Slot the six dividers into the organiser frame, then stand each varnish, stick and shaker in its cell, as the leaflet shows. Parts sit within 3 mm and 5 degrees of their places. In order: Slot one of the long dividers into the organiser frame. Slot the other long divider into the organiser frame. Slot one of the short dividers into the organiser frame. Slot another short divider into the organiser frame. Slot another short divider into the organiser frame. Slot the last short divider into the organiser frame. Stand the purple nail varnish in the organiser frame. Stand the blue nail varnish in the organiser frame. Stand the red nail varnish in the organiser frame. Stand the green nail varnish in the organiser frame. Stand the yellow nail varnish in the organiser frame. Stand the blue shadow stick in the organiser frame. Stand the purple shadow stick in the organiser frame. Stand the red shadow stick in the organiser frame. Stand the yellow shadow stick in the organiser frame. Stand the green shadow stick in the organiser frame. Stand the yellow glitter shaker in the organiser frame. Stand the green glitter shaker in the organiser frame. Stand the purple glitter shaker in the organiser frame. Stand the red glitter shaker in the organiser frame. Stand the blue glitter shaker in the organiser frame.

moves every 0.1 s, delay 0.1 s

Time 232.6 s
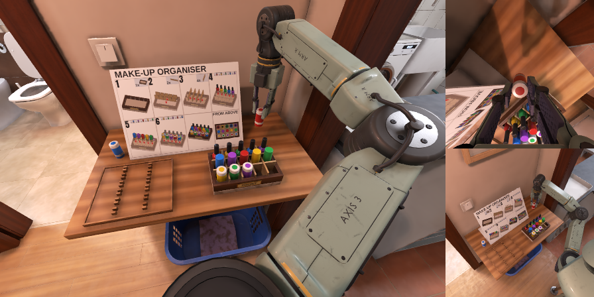C544 R535580373501600501580500440028e567547295

R493480446
R495483447
R496488446498498500500
R497494445
R497509449499498501500
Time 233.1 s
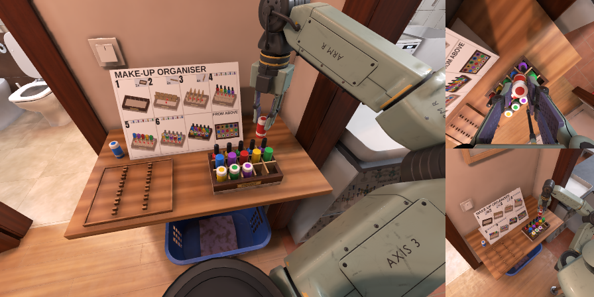C545 R531572345501600501581500442028e577542276

R498524457499498501500
R499531474
R499530488e506504484
R500521496e501497490
R500512499e501499495
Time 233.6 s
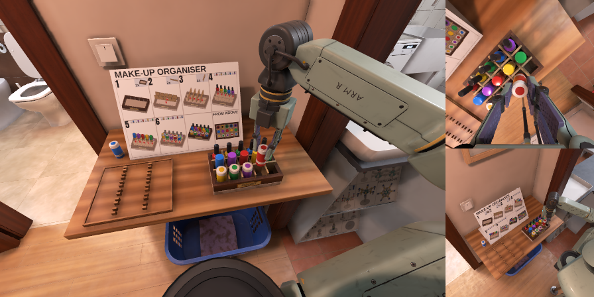C545 R530584330501600500582499443028e584546262

R500505500
hold
hold
R500502500
R501505499
R501512499
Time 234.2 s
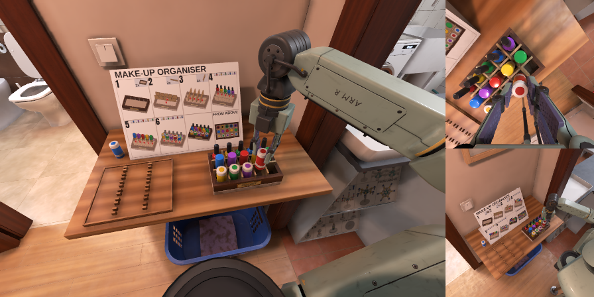C545 R530586329501600500582500443028e584546260

R500518500
R500519500500499500500
R500518500
R500515500
R500512500
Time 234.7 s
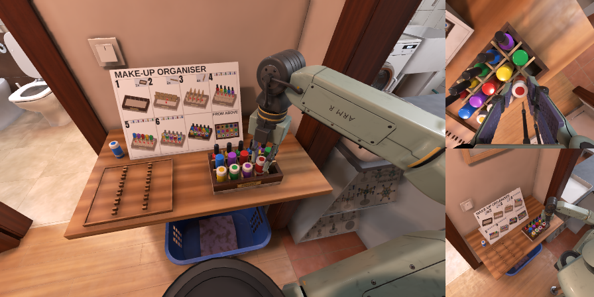C545 R530595329501600500583500444028e586550260

R500507500
R500504500
R500502500
hold
hold
R500501500500500500510
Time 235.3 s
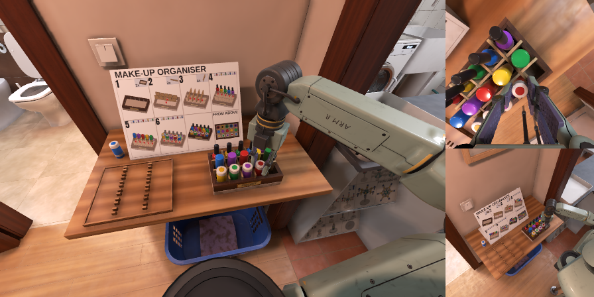C545 R530599329500600500583500444028e586552260

R500501500500500500507
hold
hold
hold
hold
R500487500
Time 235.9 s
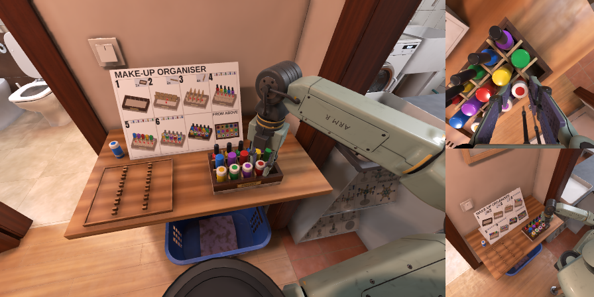C545 R530599329500600500583500444035e586552260

R497474500
R483471501500502500500
R467476502500504500506
R455487503500505500500
R449496503500505500500e481486534
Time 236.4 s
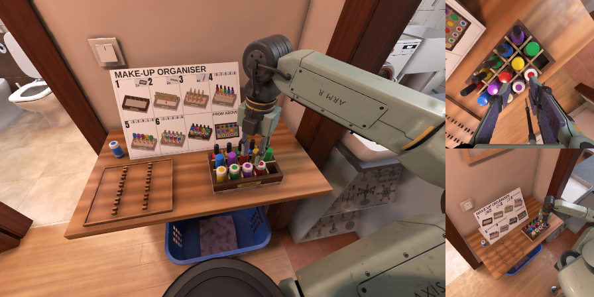C545 R520587330501600500581500441036e582544264

R447500504500505500500e481498543
R447501504500505501500e478498542
R446501504500505501500e475500543
R446501503500505501500e471502544
R446501505500506501500e467499541
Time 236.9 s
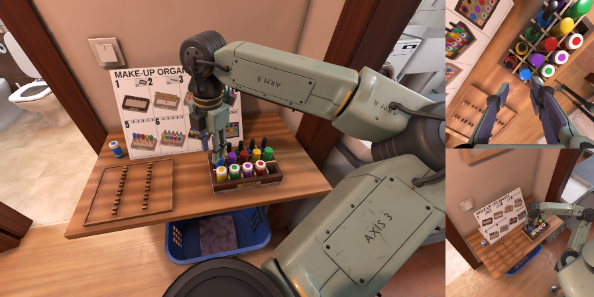C544 R492587332501600500575499434041e570540286

R446501506500506501500e463503542
R448500507500505500500e461502538
R447501508500505501500e458499534
R448501510501505501500e457506533
R447500511501505501500e454507531
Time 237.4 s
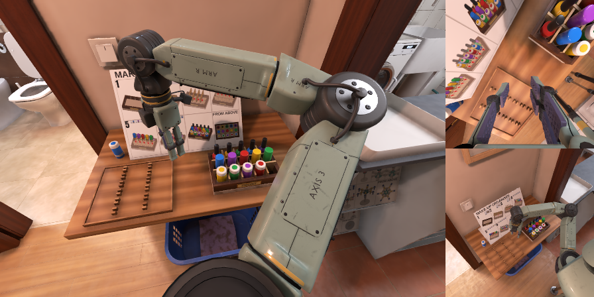C545 R463587336501600499567499426041e550540307

R448501514501505500500e452501524
R449501515501505500500
R449501518501505501500
R450501521501505501500
R450500523501505501500
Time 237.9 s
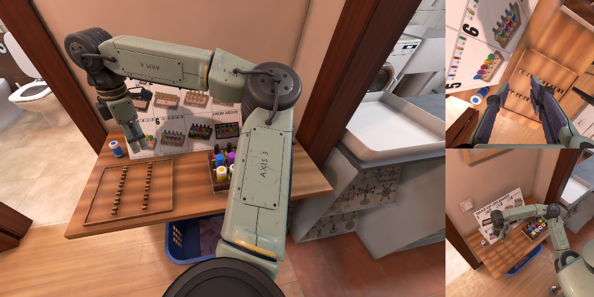C545 R435588344501600499560499420041e524541320

R451501523501505501500
R453504523501505501500
R457509522501505501500
R471516516501504501500
R485522509
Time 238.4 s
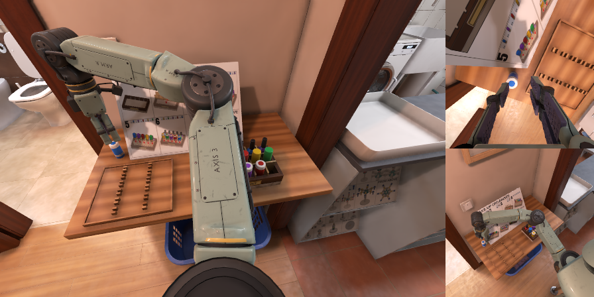C545 R410591355501600499552499415041e495543324

R496518504501501501500
R500511502
R501505501
hold
hold
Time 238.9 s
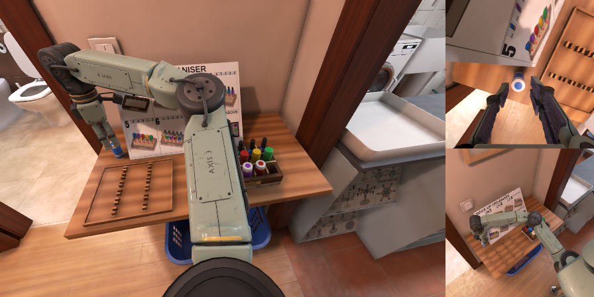C545 R408598357500600500551500414041e492547325

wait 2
R499501502
R498504503
R498512502
R499517500501500500479
R500512500
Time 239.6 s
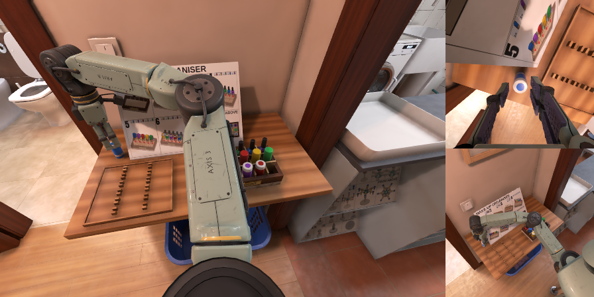C545 R408600357500600500551500414041e492548325

R501505500
R500501500
hold
hold
hold
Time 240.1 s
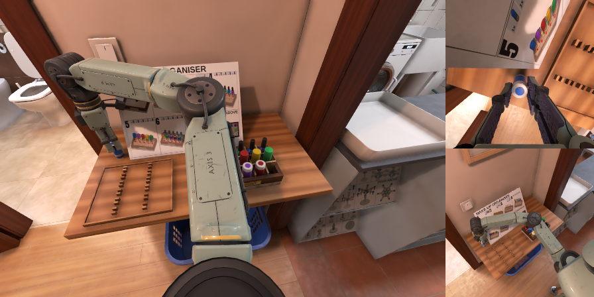C545 R408603357500600501551500414028e492549326

R502488497
R505474492500499500500
R512467480500497500500e515485496
R520469468499496500500
R528475462499496500500
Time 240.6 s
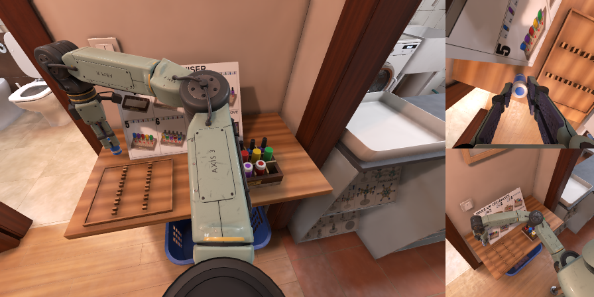C545 R410594353500600501553501415028e495545324

R533479462499497500500
R541483468499497499500
R547487476499496499500
R551490483499496499500
R554491489499497499500e550502487
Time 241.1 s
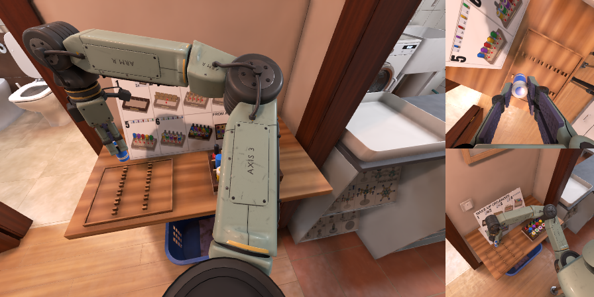C545 R430584335500600501559501419028e518537319

R555492493499497499500e549507486
R555494496499496500500
R556494498499496499500
R557494499499496499500
R556495500499496499500
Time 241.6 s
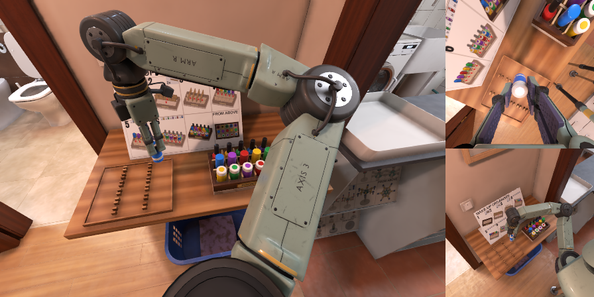C545 R459579331499600501564501423028e544539310

R555495501499497500500e540516477
R556495501499497499500e538515474
R556495500500496499500e536503464
R557495500500496499500e534498458
R557494500500496500500e530495455
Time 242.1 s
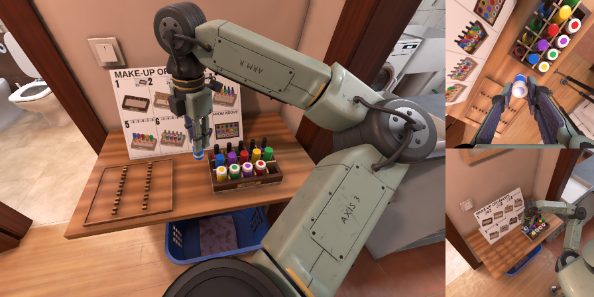C545 R488577331500600501569501428028e566545295

R556495501499497500500e526498457
R555495501500497499500e520495458
R555497500500496499500e518499460
R555500500500496499500e515497460
R552508501500497500500e513504466
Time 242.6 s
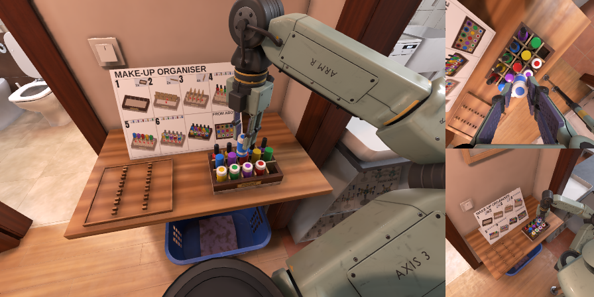C545 R519574331500600501574501433028e580544272

R547516501500497499500e511505469
R532523500500497499500e507503476
R518525500500498499500e506506485
R506519500e504507494
R501512500
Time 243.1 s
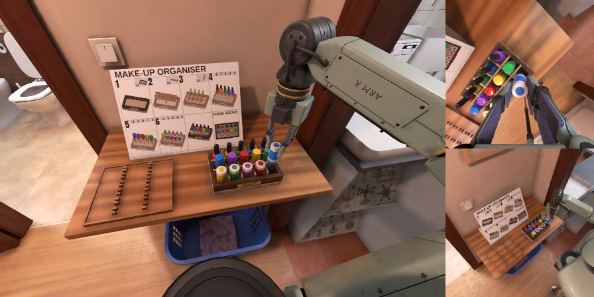C544 R539583331500600500577500437028e585547257

R500505500
R500501500
hold
hold
R500502500
R501506500
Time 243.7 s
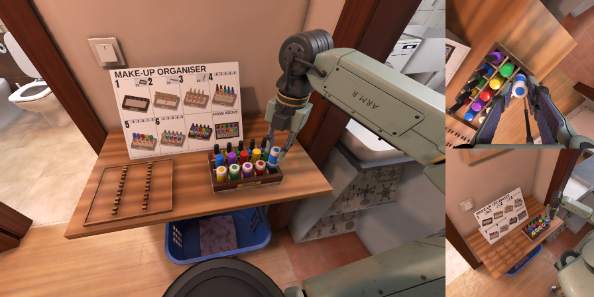C545 R540586331500600500577500437028e586548256

R501516500
R500524500
R500526500
R500521499
R500513499
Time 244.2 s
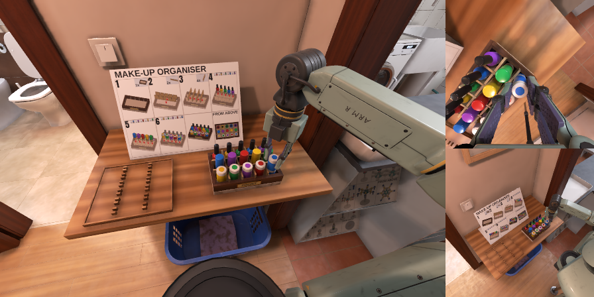C545 R540595331500600500577500437028e587552256

R500506500
hold
hold
R500501500500500500510
R500501500500500500507
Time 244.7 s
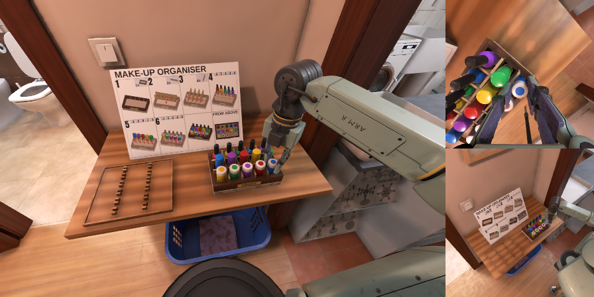C545 R540598331500600500577500437028e588554256

hold
hold
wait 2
R500495500
R500488500
R500478500
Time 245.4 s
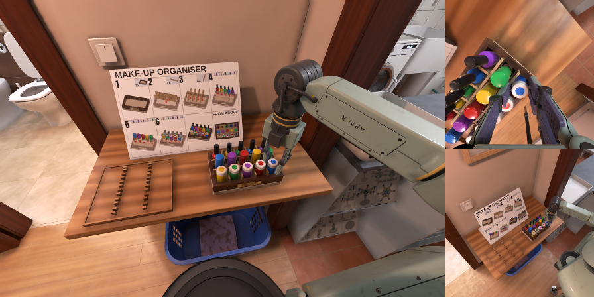C545 R540598331500600500577500437035e587553256

R500469500
R499462500
R500460500500500500540
R500462500
R500467500
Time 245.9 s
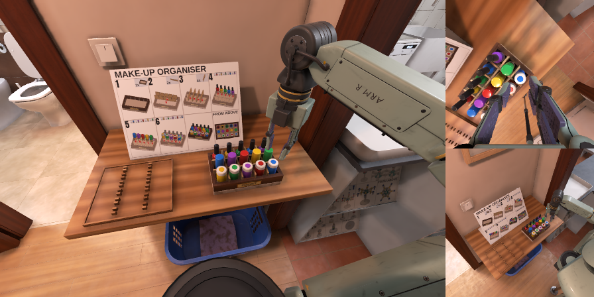C545 R540581331500600501577500437037e584545256

R500475500
R500485500
R500492501
hold
hold
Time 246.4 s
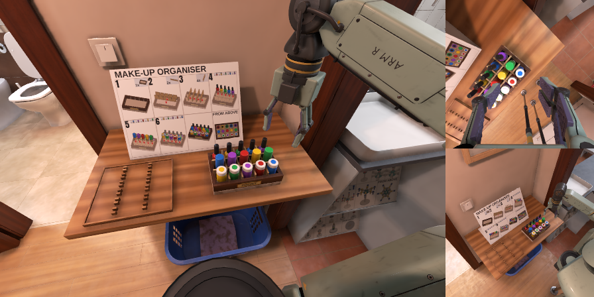C545 R540569331500600501577500437075e582539257

hold
hold
hold
hold
hold
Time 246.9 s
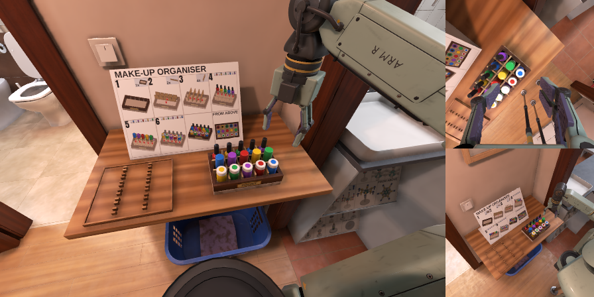C545 R540569331500600501577500437075e582539257

hold
hold
hold
hold
hold
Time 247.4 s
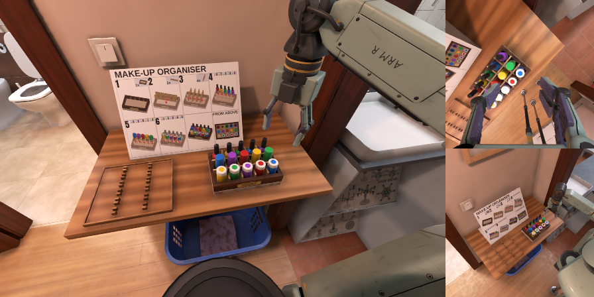C545 R540569331500600501577500437075e582539257

done
